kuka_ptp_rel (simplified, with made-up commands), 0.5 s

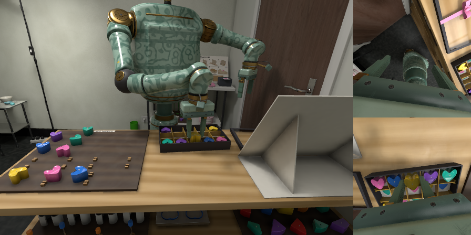R joints 46 11 -47 80 83 -128 -75, 486 -96 63, 0 0 -100, -27 -96 -1, 39. L joints 58 66 -68 126 108 -109 113, 353 286 149, 0 -1 -100, 35 -94 1, 110. Torso joints 417. Base. Camera 985 -452 366, -82 45 -37, 47 88 2

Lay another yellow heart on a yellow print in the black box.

R: PTP_REL {A1 -0.86, A2 -0.71, A3 -0.55, A4 -3.04, A5 -3.77, A6 4.47, A7 -3.94}
R: GRIP(53.8)
